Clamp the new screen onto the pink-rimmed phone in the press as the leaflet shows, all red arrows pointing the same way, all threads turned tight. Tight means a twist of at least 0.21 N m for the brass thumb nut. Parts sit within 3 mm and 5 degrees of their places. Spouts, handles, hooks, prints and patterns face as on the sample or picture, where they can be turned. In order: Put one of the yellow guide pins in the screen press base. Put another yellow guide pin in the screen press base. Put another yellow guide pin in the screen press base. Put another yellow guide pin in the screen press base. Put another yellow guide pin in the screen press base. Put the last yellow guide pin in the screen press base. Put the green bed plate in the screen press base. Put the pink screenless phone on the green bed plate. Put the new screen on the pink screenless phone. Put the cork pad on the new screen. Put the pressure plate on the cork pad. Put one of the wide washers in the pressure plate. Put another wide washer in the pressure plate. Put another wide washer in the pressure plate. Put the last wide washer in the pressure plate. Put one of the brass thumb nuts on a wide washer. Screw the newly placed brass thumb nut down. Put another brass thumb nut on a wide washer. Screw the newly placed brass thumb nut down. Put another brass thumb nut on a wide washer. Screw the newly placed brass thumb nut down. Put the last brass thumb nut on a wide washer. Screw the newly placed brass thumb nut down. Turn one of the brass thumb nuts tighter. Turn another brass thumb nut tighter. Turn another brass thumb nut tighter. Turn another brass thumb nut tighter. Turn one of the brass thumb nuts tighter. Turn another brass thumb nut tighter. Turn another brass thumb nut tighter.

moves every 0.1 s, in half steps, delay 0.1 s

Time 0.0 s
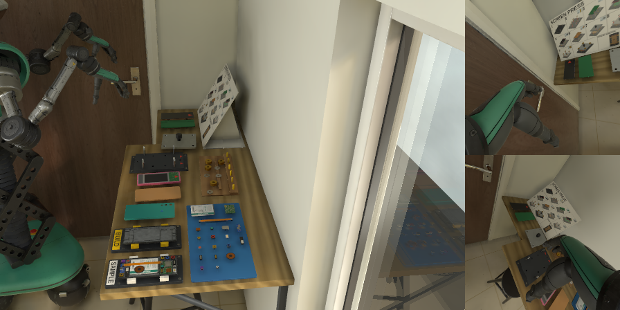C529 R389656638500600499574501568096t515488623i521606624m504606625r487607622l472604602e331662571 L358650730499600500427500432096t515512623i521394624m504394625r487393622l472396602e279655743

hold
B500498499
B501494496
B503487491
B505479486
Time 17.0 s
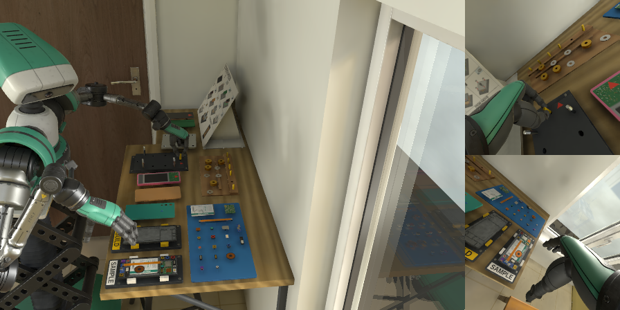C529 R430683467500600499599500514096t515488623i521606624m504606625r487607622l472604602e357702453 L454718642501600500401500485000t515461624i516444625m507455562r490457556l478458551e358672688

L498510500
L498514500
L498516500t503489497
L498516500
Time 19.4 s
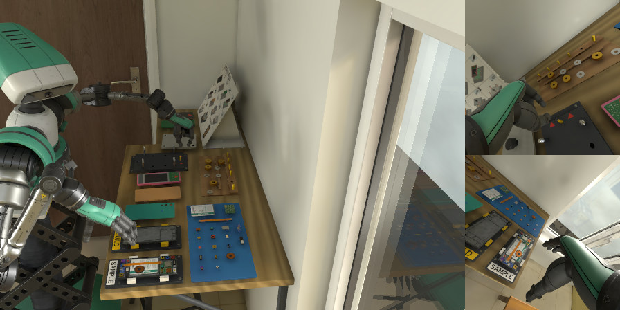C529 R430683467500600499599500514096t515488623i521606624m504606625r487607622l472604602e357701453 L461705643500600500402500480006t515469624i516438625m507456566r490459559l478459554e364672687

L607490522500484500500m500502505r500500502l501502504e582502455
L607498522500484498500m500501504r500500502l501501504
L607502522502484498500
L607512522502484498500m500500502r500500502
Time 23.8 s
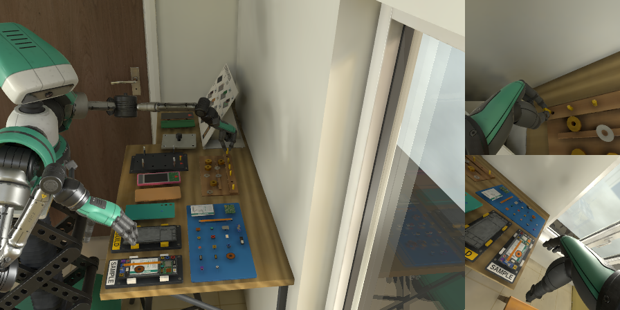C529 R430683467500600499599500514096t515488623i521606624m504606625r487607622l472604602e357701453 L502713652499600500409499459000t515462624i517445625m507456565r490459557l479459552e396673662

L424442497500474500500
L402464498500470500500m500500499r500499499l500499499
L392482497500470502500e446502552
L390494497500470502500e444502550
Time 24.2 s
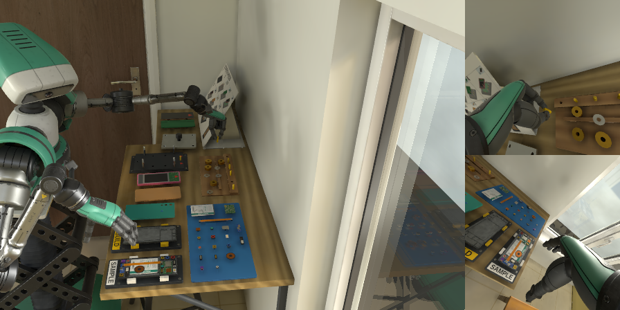C529 R430683467500600499599500514096t515488623i521606624m504606625r487607622l472604602e357701453 L489700651501600500417501444000t515463624i517445625m507455563r490458557l478459551e390672670

L390500495500470504500e446502542
L390502495498470504500
L390500497498470502500
L388506497500472504500
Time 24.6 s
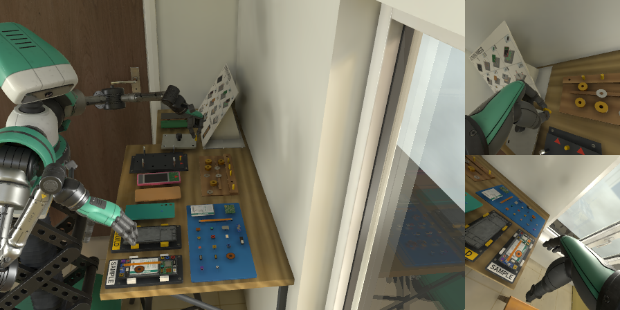C529 R430683467500600499599500514096t515488623i521606624m504606625r487607622l472604602e356701453 L466699651501600500431501427000t515463624i517445625m507455563r490458556l478458551e379672679

L390512497500470504500
L398528496500470504500
L410546496500472502500e455504520
L442562498500482502500
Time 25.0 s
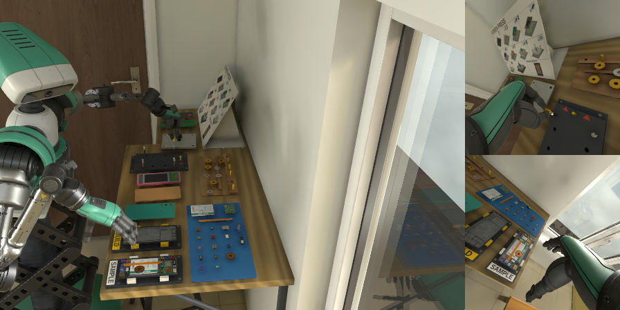C529 R430683467500600499599500514096t515488623i521606624m504606625r487607622l472604602e356701453 L444702650501600500448500415000t515463624i517445625m507455563r490458556l478458551e368673685

L474568499
L494558500
L500540500
L500520500
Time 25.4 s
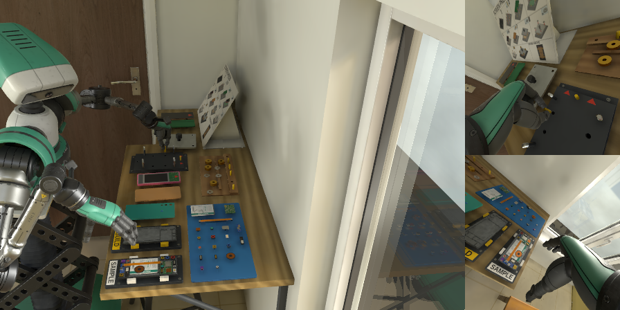C529 R430683467500600499599500514096t515488623i521606624m504606625r487607622l472604602e357702453 L436714650500600500455500411000t515463624i517445625m507455563r490458556l478458551e362675686

hold
hold
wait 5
L500502502
L500504502
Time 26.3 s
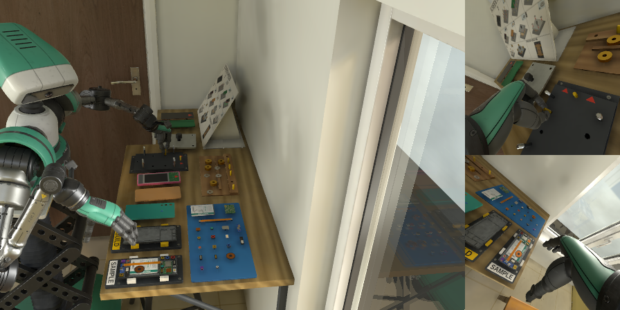C529 R430683467500600499599500514096t515488623i521606624m504606625r487607622l472604602e357702453 L436717650500600500455500411000t515463624i517445625m507455563r490458556l478458551e362676686

L500506502
L500508502
L498510500
L498512498
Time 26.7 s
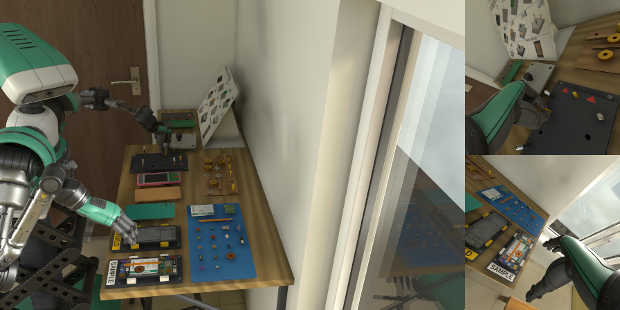C529 R430683467500600499599500514096t515488623i521606624m504606625r487607622l472604602e357702453 L436718651500600500455500411000t515463624i517445625m507455563r490458556l478458551e362676686

L500514498
L500514500
L500516500
L498518500
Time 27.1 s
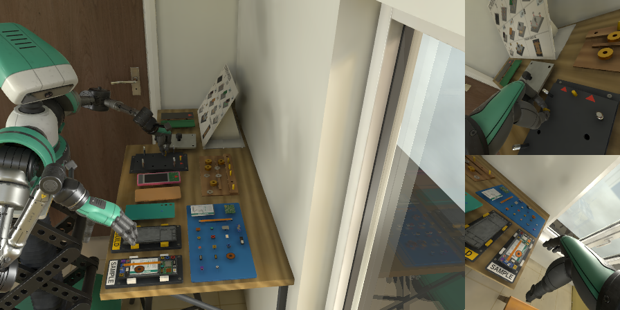C529 R430683467500600499599500514096t515488623i521606624m504606625r487607622l472604602e357702453 L436720650500600500455500411000t515463624i517445625m507455563r490458556l478458551e361677686

L498518500
L498520500
L500500500
hold
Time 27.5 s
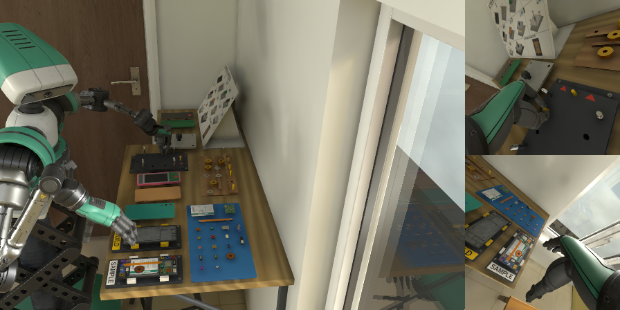C529 R429683466500600499599500514096t515488623i521606624m504606625r487607622l472604602e357702453 L436721650501600500455501411000t515462624i517445625m507455563r490458556l478458551e361677686

hold
hold
hold
hold
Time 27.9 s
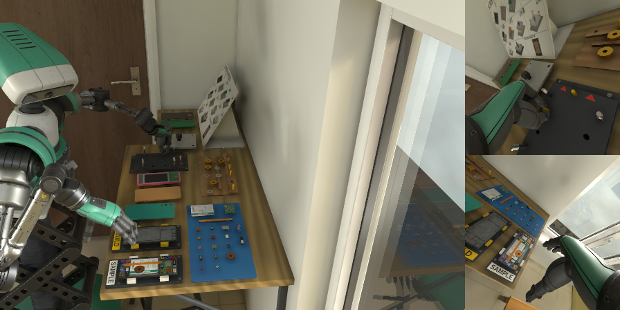C529 R430683467500600499599500514096t515488623i521606624m504606625r487607622l472604602e357702453 L436720650500600500455500411000t515463624i517445625m507455563r490458556l478458551e361677686

L498504500498500502500t500495498i500505498
Lt500499500i500500501
L498502500500500502500t500501500i500499500
L500496500t500502500i500499500
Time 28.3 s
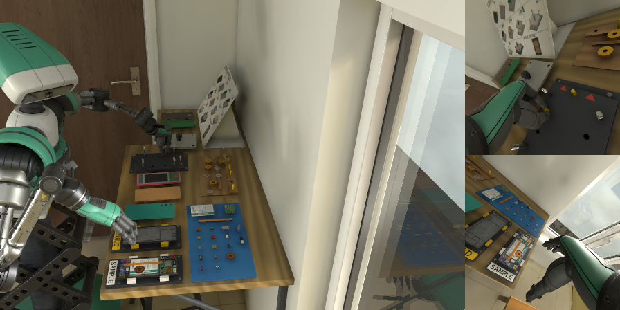C529 R430683467500600499599500514096t515488623i521606624m504606625r487607622l472604602e357702453 L436720650500600499455499411000t515463624i516444625m507455563r490458556l478458551e361677686

L500480500t500503500i500498499
L502458500t500503500i500498500
L514434499t500503500i500497500
L532424493500502500500t500503500i499497500m500501504r500500503l500502503
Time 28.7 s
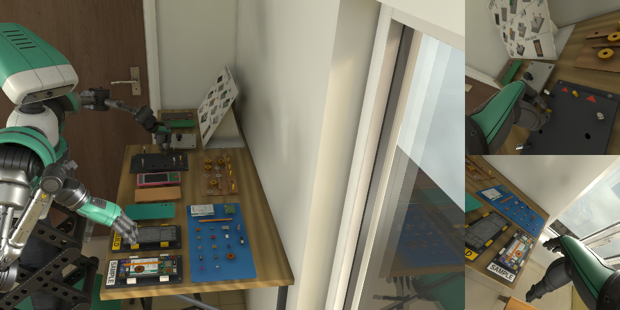C529 R430683467500600499599500514096t515488623i521606624m504606625r487607622l472604602e357702453 L436716650499600500455499411002t515466624i516442625m507455563r490458556l478458551e362676686

L567438489500504500500i499497500r500501504l500501503
L597462486500504500500m499501508r500503504l501502506e580500459
L613482483500504500500i500498500r500501505l501501503e584498451
L617494481i500499500e580496445
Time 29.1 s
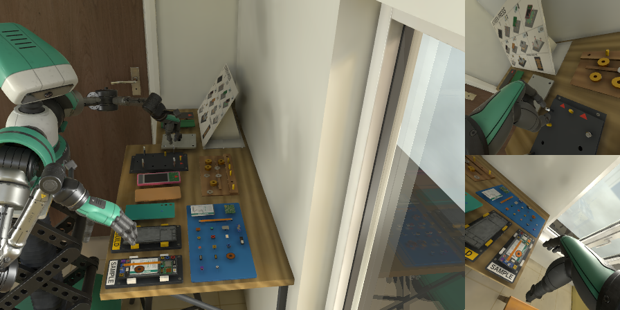C529 R430683467500600499599500514096t515488623i521606624m504606625r487607622l472604602e357702453 L449704648499600499453499412006t515469624i516438625m507457567r490459560l478459554e374676681

L617500481500504498500m500500502r500500504l500500502
L617500481500504498500m500500502r500500502
L617504483500504498500m500500502r500500502
L617504483500504496500m500500502r500500502l500500502
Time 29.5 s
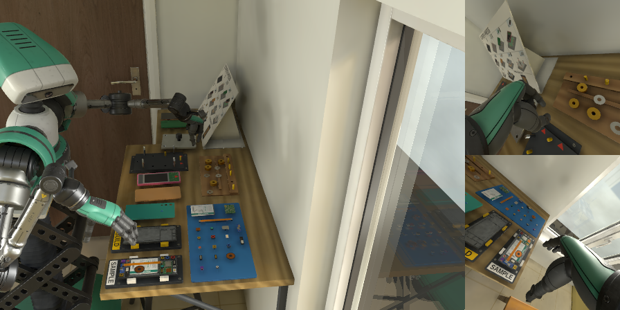C529 R430683467500600499599500514096t515488623i521606624m504606625r487607622l472604602e356701453 L473703644498600499451498413007t515469624i516437625m506457572r490460564l478460557e391674668

L617512483500504496500
L611520483500504496500
L583540485m500499501l501501501
L552556492502502496500
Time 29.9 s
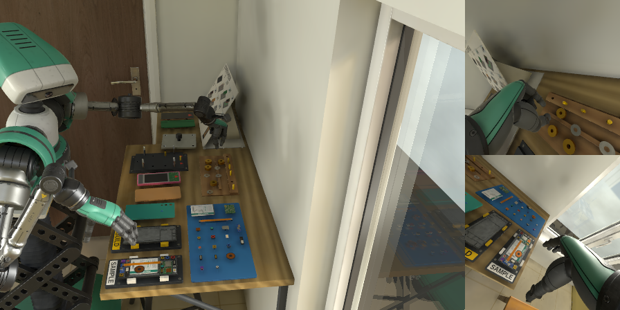C529 R430683467500600499599500514096t515488623i521606624m504606625r487607622l472604602e356701453 L496705640498600499449498414007t515469624i516437625m506457574r490460566l478460559e404670650

L524556497
L508542500
L502524502
L500508502
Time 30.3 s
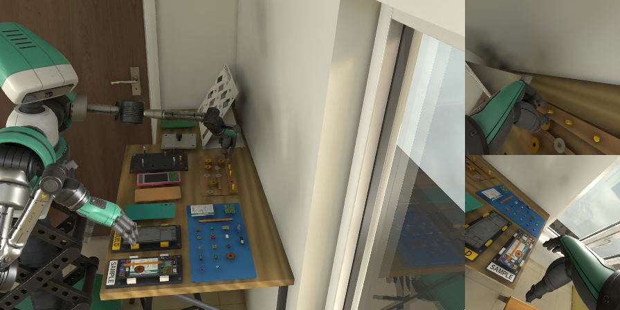C529 R430683467500600499599500514096t515488623i521606624m504606625r487607622l472604602e356701453 L503715639499600499448499415007t515469624i516437625m506456574r490460566l479461560e407671641

hold
hold
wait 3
L500508502
L500514502
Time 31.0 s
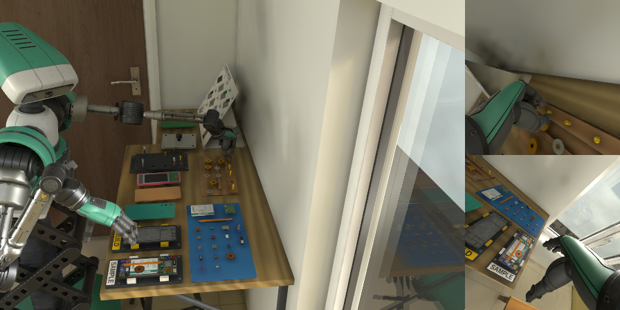C529 R430683467500600499599500514096t515488623i521606624m504606625r487607622l472604602e356701453 L503716639500600500448499415007t515469624i516437625m506456574r490460566l479461560e407672641

L500516502
L500512500e500498502
hold
hold
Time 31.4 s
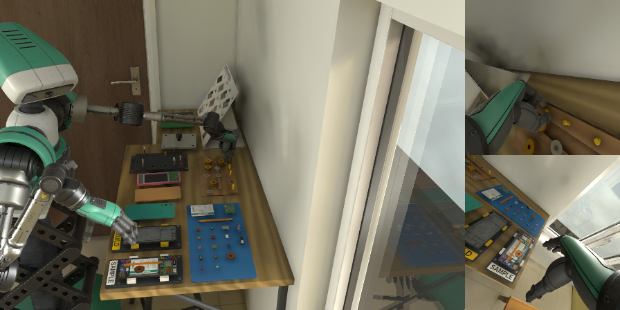C529 R430683467500600499599500514096t515488623i521606624m504606625r487607622l472604602e356701453 L504719639500600500448499415007t515469624i516437625m506456574r490460566l479461560e407672641

hold
Lt500496500i500504500
hold
Lt500496500i500504500
Lt500496500i501505500
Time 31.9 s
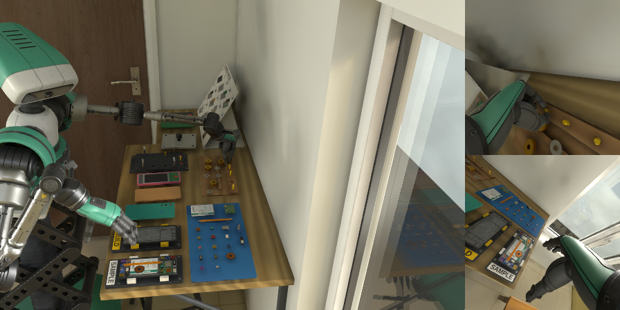C529 R430683467500600499599500514096t515488623i521606624m504606625r487607622l472604602e356701453 L504719639500600500448499415003t515466624i516440625m506456574r490460566l479461560e407672641

Lt500496500
Lt500496500i501505500
Lt500499499i500502499
Lt500495498i500506498m500500498r500500498l500499499
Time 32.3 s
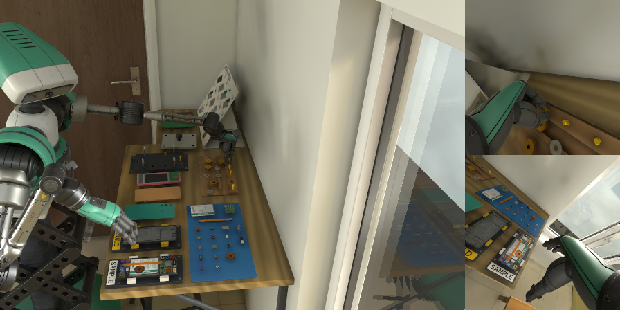C529 R430683467500600499599500514096t515488623i521606624m504606625r487607622l472604602e356701453 L504719639500600500448499415000t515463625i516443626m506456574r490460566l479461560e407672641

Lt501490496i501510496m500500497r500500497l500500497
Lt501489496i502510496m500500497l501500497
Li502510496m500500497r500500497l501500497
Lm500500497r500500497l501499497
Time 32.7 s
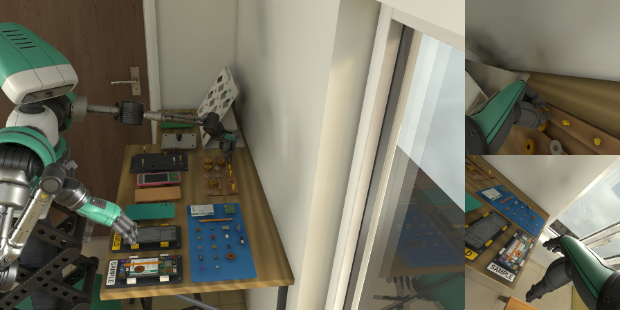C529 R430683467500600499599500514096t515488623i521606624m504606625r487607622l472604602e356701453 L504719639500600500448499415000t515463624i516445625m506456572r490460564l479461557e407672641

Lt501490497m500500497
Lm500500497r500500497l500500498
Lm500500497l500500498
L498490500m500500497r500499497l500500498
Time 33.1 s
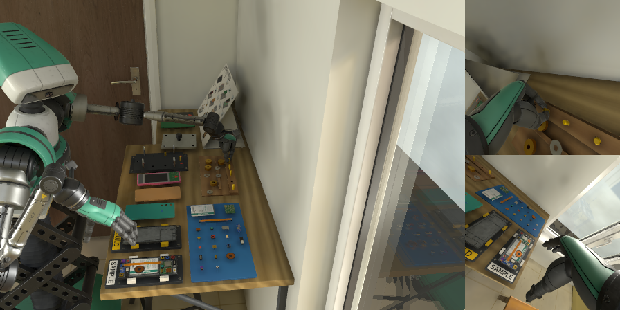C529 R430683467500600499599500514096t515488623i521606624m504606625r487607622l472604602e356701453 L504719639500600500448499415000t515463624i517445625m506456568r490460560l479460554e407672641

L500474500
L498450500500502500500m500500497r500499498l500499498
L494428500500506500500
L474422497500510500500m500499498r499499498
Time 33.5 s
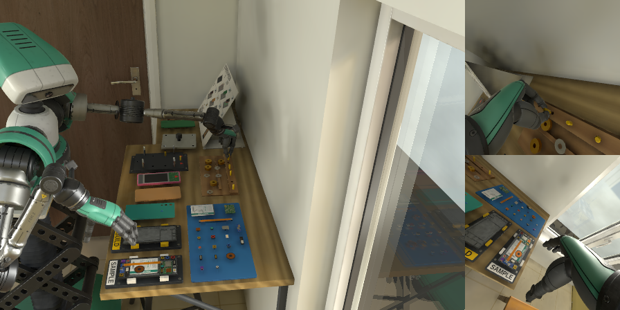C529 R430683467500600499599500514096t515488623i521606624m504606625r487607622l472604602e356701453 L503712639500600500447500415000t515462624i517445625m506456565r490459558l479460552e407670642

L440434492500514500500
L412454486500518502500
L397474486500518502500m500500499r500498499l500499500e444516588
L393488484500518502500
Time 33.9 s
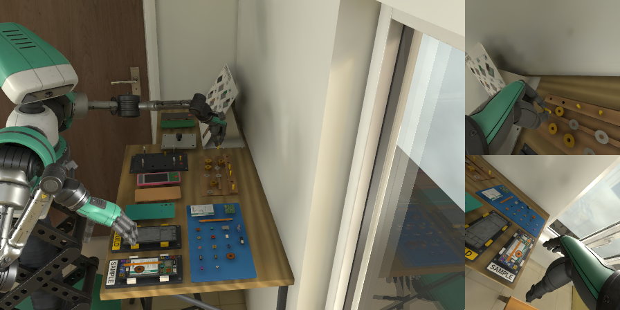C529 R430683467500600499599500514096t515488623i521606624m504606625r487607622l472604602e356701453 L490700637500600500438500422000t515462624i517445625m506455563r490458556l478459551e401670655

L391496481500520502500
L393500482500520502500
L393502482500518502500
L393504482498518504500e440504552
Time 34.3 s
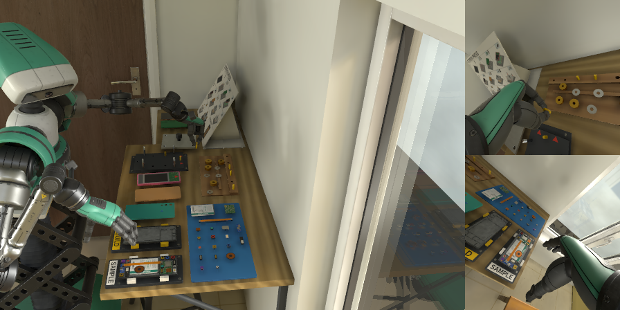C529 R430683467500600499599500514096t515488623i521606624m504606625r487607622l472604602e356701453 L468699634501600500428501431000t515462624i517445625m506455562r490457556l478458551e389674670

L393506482498520504500e438498549
L397518484500520502500
L403536484500518502500
L426554487500514502500
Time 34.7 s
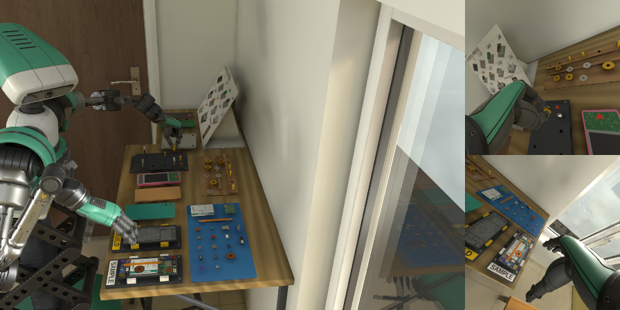C529 R430683467500600499599500514096t515488623i521606624m504606625r487607622l472604602e357702453 L447702630500600500419501441000t515462624i517445625m506455562r490457556l478458551e376675680

L462566492
L488562498
L498548500
L500528500
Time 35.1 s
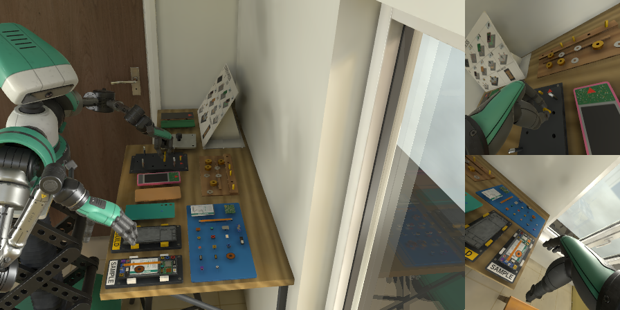C529 R430683467500600499599500514096t515488623i521606624m504606625r487607622l472604602e357702453 L439714629500600500417500445000t515462624i517445625m506455562r490457556l478458551e367678684

hold
hold
hold
L500500500
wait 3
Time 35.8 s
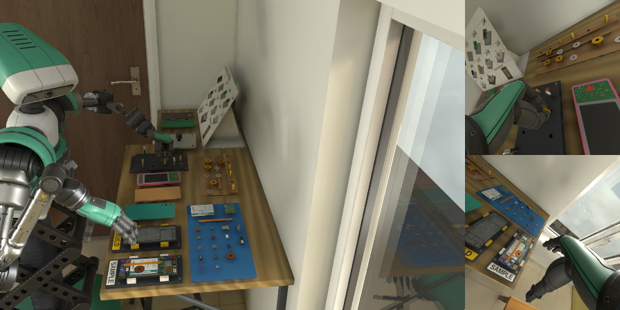C529 R430683467500600499599500514096t515488623i521606624m504606625r487607622l472604602e357702453 L439716629500600500417500445000t515462624i517445625m506455562r490457556l478458551e366679684

L500500500
L502504498
L504508500
L504508502
L500508502
L498510500
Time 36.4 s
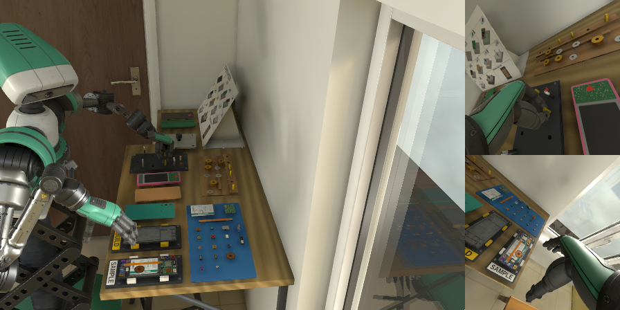C529 R430683467500600499599500514096t515488623i521606624m504606625r487607622l472604602e357702453 L440718629499600500417500445000t515462624i517445625m506455562r490457556l478458551e367679684

L498512498t502489497
L498512498t501495499i501504499
L498512500t501494498i501505498
L500510500t500500501i499497502m500501512r500503510l501503509
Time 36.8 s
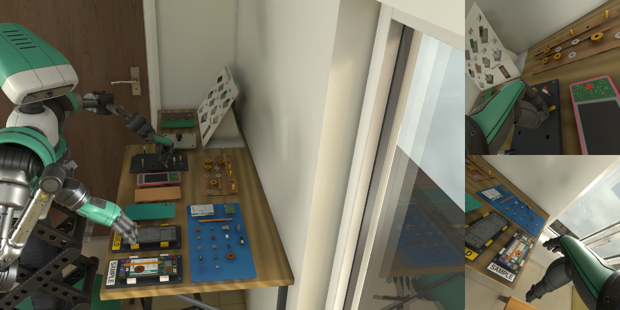C529 R430683467500600499599500514096t515488623i521606624m504606625r487607622l472604602e357702453 L439720629499600500417500445000t515459623i517448624m506455562r490457556l478458551e366680684

L500510500i499498501
L500500500500500500500t501496499i500502499m500501508r500502507l501502505
Li500504498m500500499r500500499l500499499
Lt501495498i501505498l501500497
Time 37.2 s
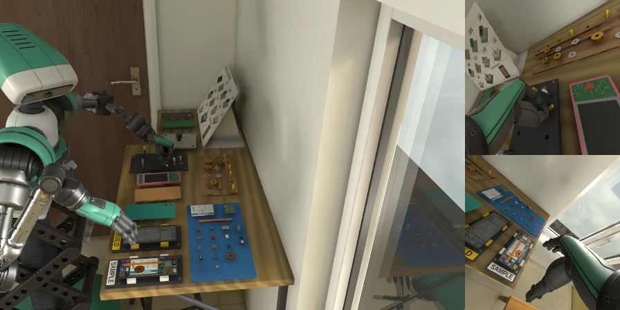C529 R430683467500600499599500514096t515488623i521606624m504606625r487607622l472604602e357702453 L439720629500600500417500445000t515459624i517447625m506456573r490460565l479461559e366680684

Lm500500497r500500497l500500498
Lm500500497r500499498l500499498
Li500504499r500499498
Lm500500498
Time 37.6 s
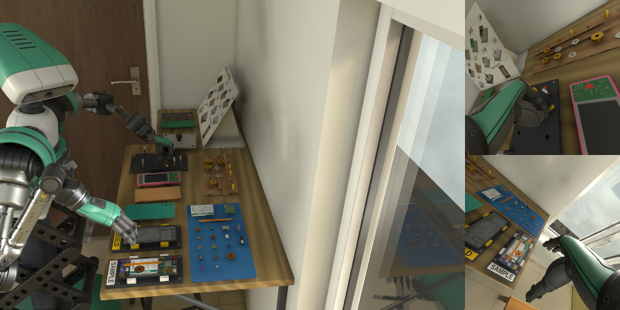C529 R430683467500600499599500514096t515488623i521606624m504606625r487607622l472604602e357702453 L440720629500600500417500445000t515458623i517448624m507456569r490459561l479461556e366680684

Ll500500499
hold
Lt501501501i500497501m500500507r500501506l501501505
Lt501502501i500499501m500500503r500501503l500501502
L500500500m500500502l500500502
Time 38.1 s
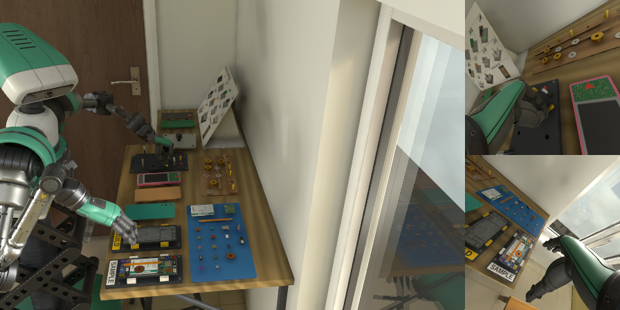C529 R430683467500600499599500514096t515488623i521606624m504606625r487607622l472604602e357702453 L440720629500600500417500445000t515458623i517447625m507457569r490459561l478460555e366680684

L500498500i500499500m500500502r500500502l500500502
L500494500t500508501i499494500l500500502
L500490500t500510501i499491500
L500486500l501500501
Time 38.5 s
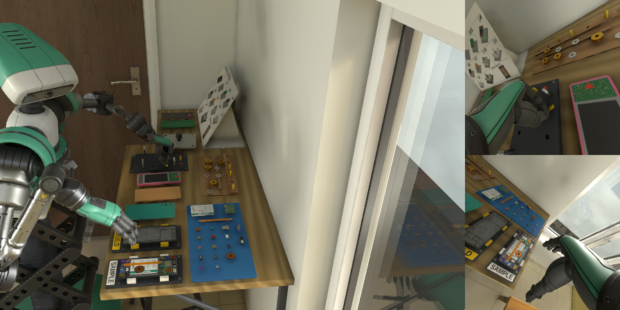C529 R430683467500600499599500514096t515488623i521606624m504606625r487607622l472604602e357702453 L439720629500600500417500445000t515461624i516445625m507457573r490460565l478461559e366680684

L500482500t500504500
L500482500
L500484500
L500488500
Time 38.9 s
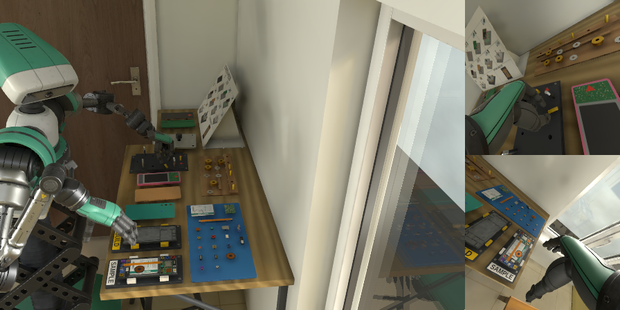C529 R430683467500600499599500514096t515488623i521606624m504606625r487607622l472604602e357702453 L440717629500600500417500445007t515469625i516437626m507457574r490460566l479461560e366679684

L500490500
hold
hold
hold
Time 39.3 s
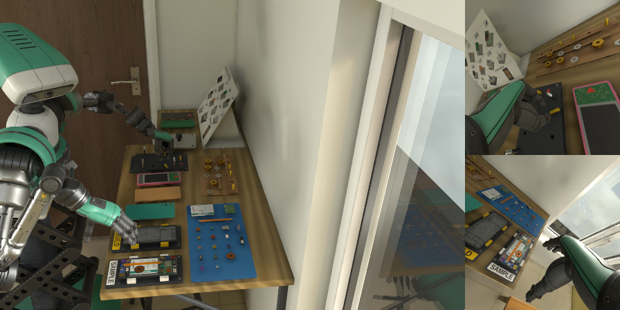C529 R430683467500600499599500514096t515488623i521606624m504606625r487607622l472604602e357702453 L440715629500600500417500445007t515469625i516437626m507457574r490460566l479461560e367679684

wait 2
L500480500
L500460500
L500454500
L500460500
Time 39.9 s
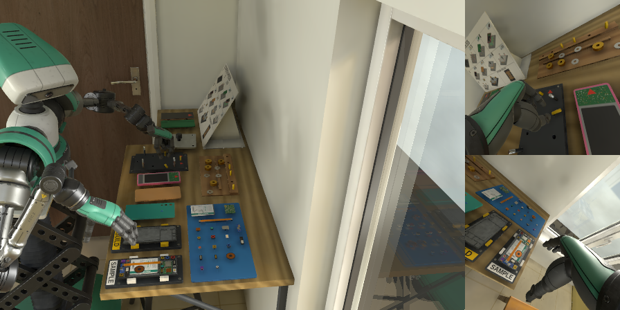C529 R430683467500600499599500514096t515488623i521606624m504606625r487607622l472604602e357702453 L440711629500600500417500445007t515469625i516437626m507457574r490460566l479461560e368678684

L500476500
L500490500
hold
hold
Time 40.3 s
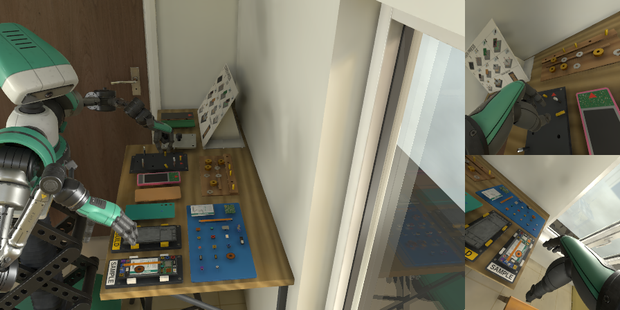C529 R430683467500600499599500514096t515488623i521606624m504606625r487607622l472604602e357702453 L440705629500600500417500445007t515469625i516437626m507457574r490460566l479461560e369676683

hold
Lt500505500i499494501
Lt500518502i499480502
Lt500532501i499469501
Lt500536498i500468498
Lt501527496i501476496
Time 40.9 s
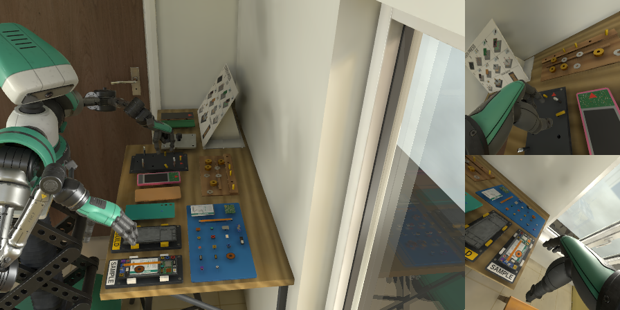C529 R430683467500600499599500514096t515488623i521606624m504606625r487607622l472604602e357702453 L440705629500600500417500445032t515485627i514419628m507457574r490460566l479461560e369676683

hold
hold
Lt500502500
hold
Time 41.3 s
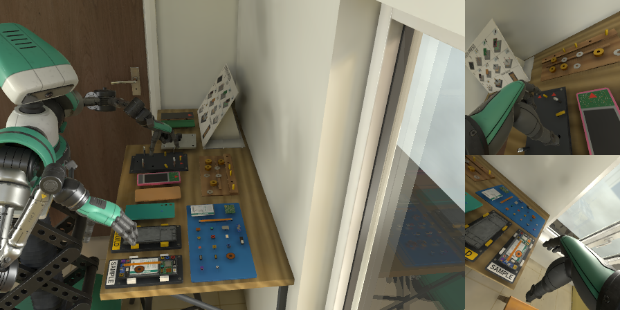C529 R430683467500600499599500514096t515488623i521606624m504606625r487607622l472604602e357702453 L440705629500600500417500445071t516512623i515395624m507457574r490460566l479461560e369676683

hold
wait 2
L500504500500502500500t500495501i500505501
L500508500t500489501i500511501
L500512500500502500500t500485501i500515500
